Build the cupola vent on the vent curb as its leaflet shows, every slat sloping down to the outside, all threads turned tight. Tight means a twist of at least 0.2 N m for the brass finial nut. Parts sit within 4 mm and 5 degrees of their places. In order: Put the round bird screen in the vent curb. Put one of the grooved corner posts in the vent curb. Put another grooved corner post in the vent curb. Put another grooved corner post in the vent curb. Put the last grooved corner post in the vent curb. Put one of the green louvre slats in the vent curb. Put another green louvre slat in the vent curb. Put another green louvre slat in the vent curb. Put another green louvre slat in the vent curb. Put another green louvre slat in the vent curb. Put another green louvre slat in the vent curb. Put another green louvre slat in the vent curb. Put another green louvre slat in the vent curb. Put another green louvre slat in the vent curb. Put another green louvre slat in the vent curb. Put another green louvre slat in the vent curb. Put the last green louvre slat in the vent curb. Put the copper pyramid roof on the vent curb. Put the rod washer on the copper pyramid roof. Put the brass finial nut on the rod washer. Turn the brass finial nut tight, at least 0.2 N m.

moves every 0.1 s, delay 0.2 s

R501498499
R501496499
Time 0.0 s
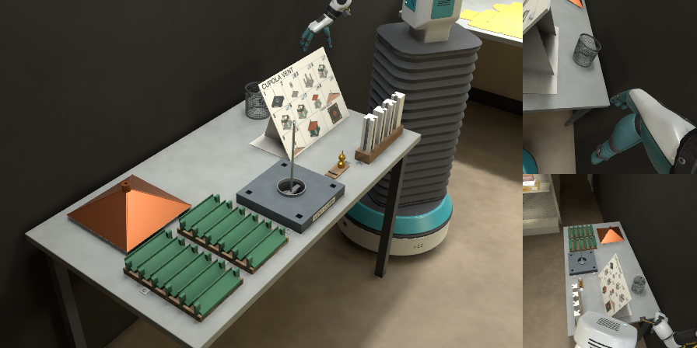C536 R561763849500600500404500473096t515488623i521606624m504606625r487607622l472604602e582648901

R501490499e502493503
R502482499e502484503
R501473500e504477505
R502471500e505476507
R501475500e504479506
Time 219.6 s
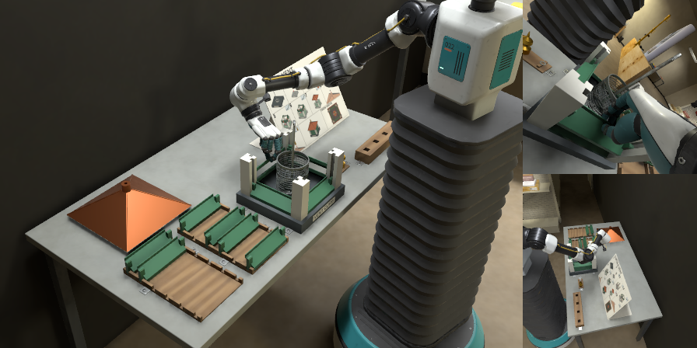C536 R510774656503597477576482437007t515535624i524556626m507557627r490543556l478541551e562716698

R500462496505502504500
R500461490506506504500t500501500i500499500l500500503
R498467478507513503500r500500502l500500502
R496476468509520500500r500500502l500500502
R492484458509527498500
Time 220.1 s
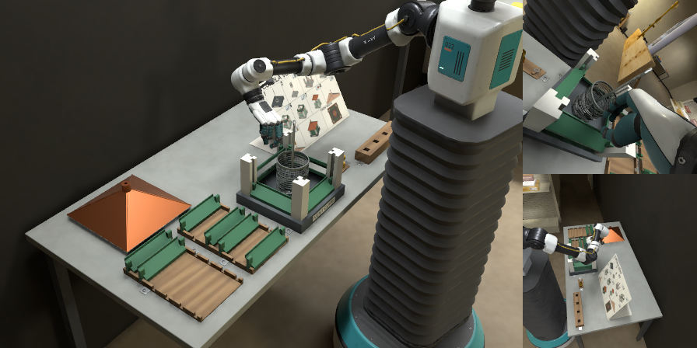C536 R509759654497599484573492432015t515532624i524562626m507562625r490541563l479540557e563710706

R491489453507531496500r500500502
R492491453505532496500
R493492459503529497500
R495494470502522499500
R497496481501515500500
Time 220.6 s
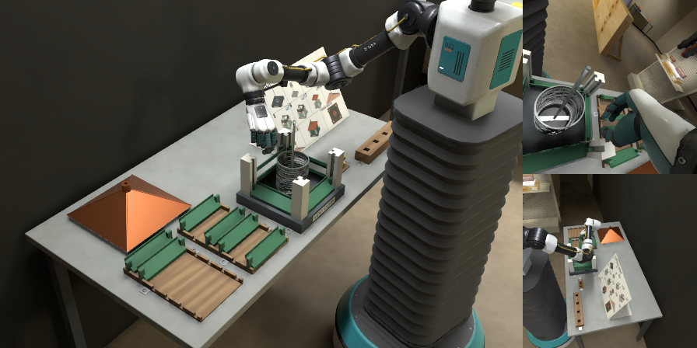C536 R505752633498600499531500405015t515532624i524561625m507562625r490540565l479540559e563717695

R500497491500508500500
hold
hold
R501499500
hold
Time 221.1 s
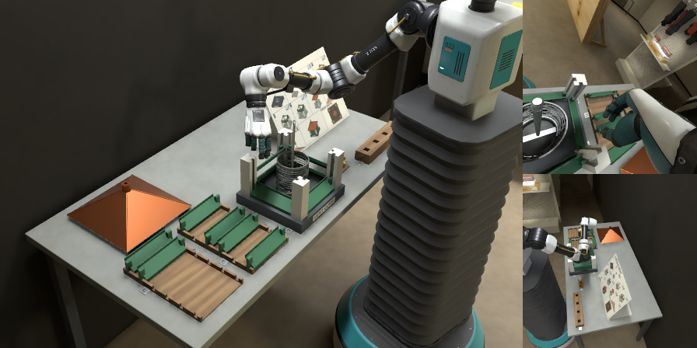C536 R503751626499600501512501401015t515532624i524561625m507562625r490540566l479540559e564721688

B501501499
B502504496
B504509491
R502498498 B507514487
B510519482
B512524478
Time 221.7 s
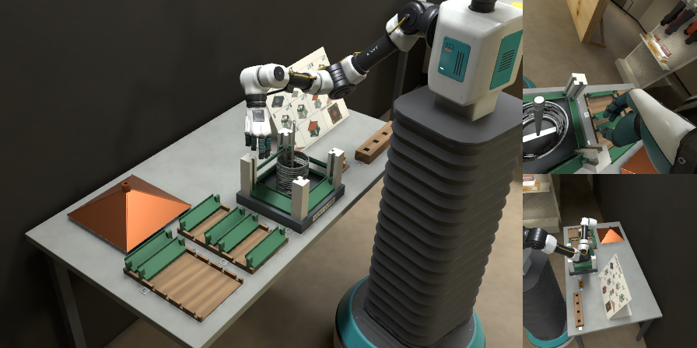C536 R503751627499600500511500401015t515532624i524561625m507562625r490540566l479540559e566721686

B515528473
B518532469
B520536465
B521540461
B524544457
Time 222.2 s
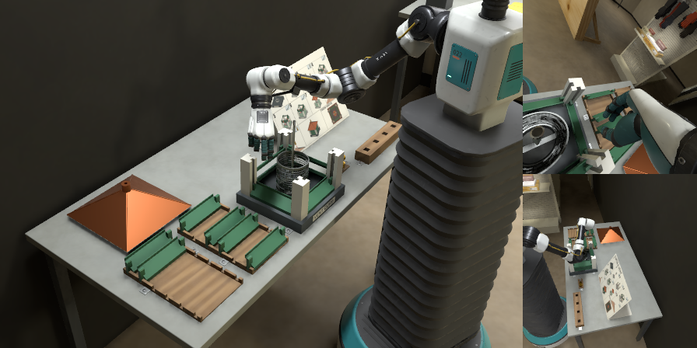C536 R506751624499600501501501400015t515532624i524561625m507562625r490540566l479540559e575721677

B526547455
B529551451
B530554447
B531556445
B533559443
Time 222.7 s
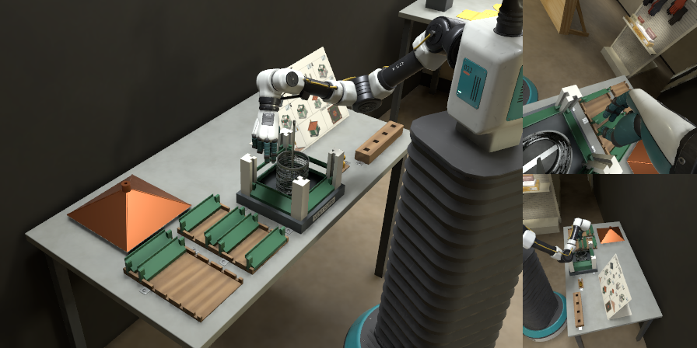C536 R510751619499600501484500401015t515532624i524561625m507562625r490540566l479540559e587721659

B534560442
B535562440
B537564437
B538565436
B538565436
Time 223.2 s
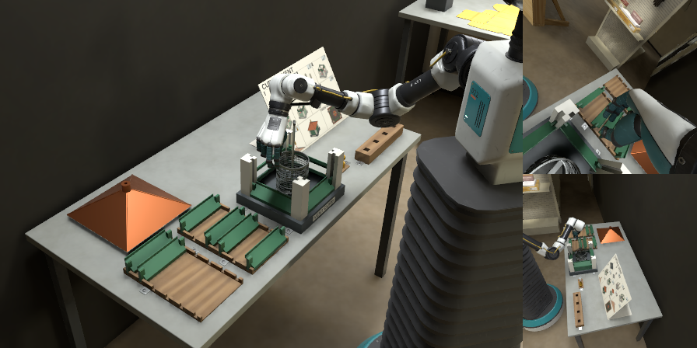C536 R513751613499600501466500406015t515532624i524561625m507562625r490540566l479540559e595721640

B538566435
B538565436
B538566436
B538566436
B537564437
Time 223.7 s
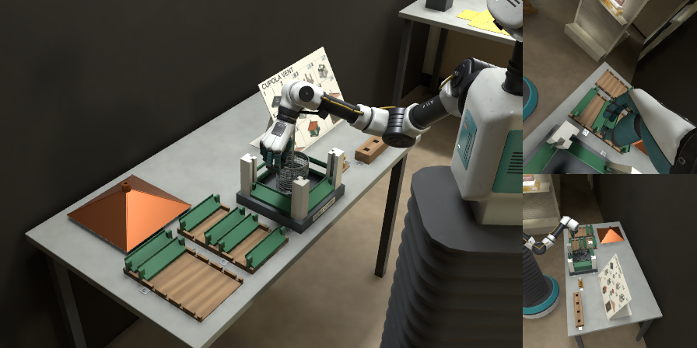C536 R515751605500600501444501417015t515532624i524561625m507562625r490540566l479540559e601721612

B535562439
B535561440
B534559442
B532557444
B530554448
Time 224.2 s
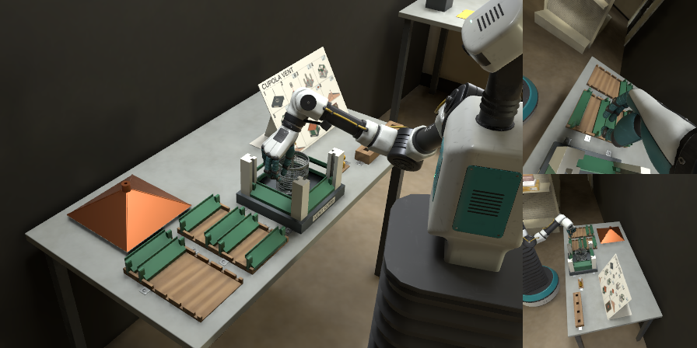C536 R515751596500600501425500434015t515532624i524561625m507562625r490540566l479540559e600721579

B528551451
B527549452
B525545455
B523541460
B520537464
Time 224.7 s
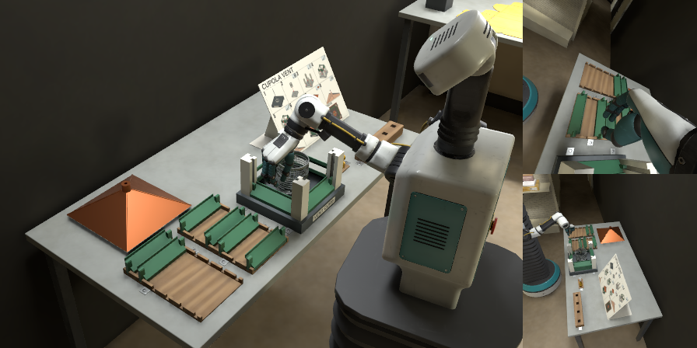C536 R514751590500600501414501449015t515532624i524561625m507562625r490540566l479540559e595721557

B518534468
B516529472
B513525476
B511521480
B508516485
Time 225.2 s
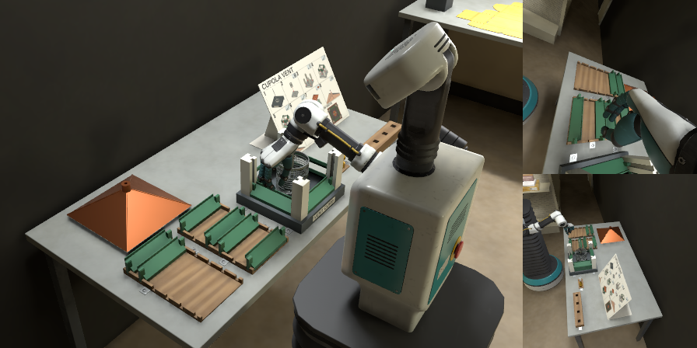C536 R512751586500600501408501460015t515532624i524561625m507562625r490540566l479540559e589721545

B506510490
B503506494
hold
hold
hold
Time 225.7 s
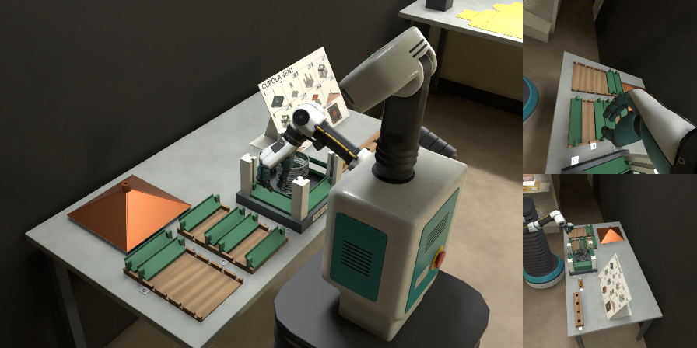C536 R512751585500600501407501464015t515532624i524561625m507562625r490540566l479540559e587721541

hold
hold
R497503496500504499500
R496508494499510499500
R493517492498518498500
